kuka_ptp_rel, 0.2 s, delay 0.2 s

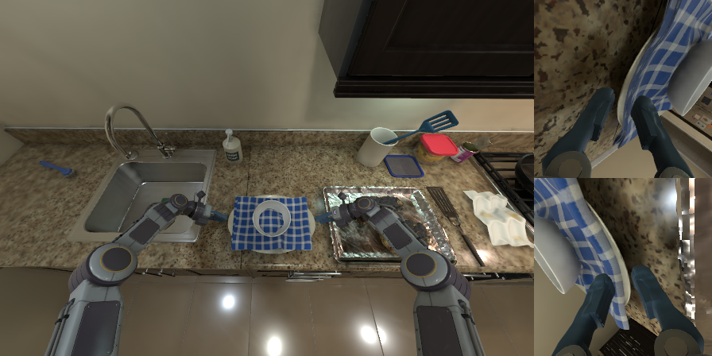R joints 82 29 33 43 -26 -61 -7, 494 -214 51, 1 73 -68, 0 -68 -73, 17. L joints 84 28 35 47 -17 -58 -11, 496 185 51, 0 -73 -68, 0 -68 73, 17. Torso joints 619. Base. Camera 231 0 737, 56 0 -83, 1 -100 0

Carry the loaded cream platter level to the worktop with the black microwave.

R: PTP_REL {A1 -0.43, A2 -1.06, A3 0.07, A4 0.11, A5 0.34, A6 1.14, A7 0.10}
L: PTP_REL {A1 -0.70, A2 -1.40, A3 0.35, A4 -0.32, A5 0.33, A6 1.12, A7 0.29}
